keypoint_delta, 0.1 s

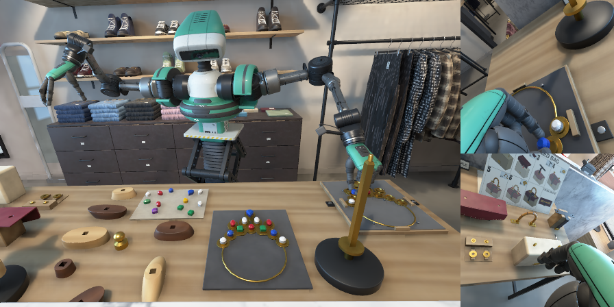R -614 110 844, 0 100 0, -61 0 -79, 96, tips 15 -12 123, 21 106 124, 4 106 125, -13 107 122, -28 104 102. L 369 372 588, -1 100 0, -22 0 98, 4, tips 15 -33 124, 16 -59 125, 7 -44 65, -10 -42 57, -22 -41 52. Base. Camera 421, -1 38 93, 100 3 0

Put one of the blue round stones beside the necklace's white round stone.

R500500500 L500505500501500495499500504t501491498i501508498m500500500r500501500l500500500 B500500500
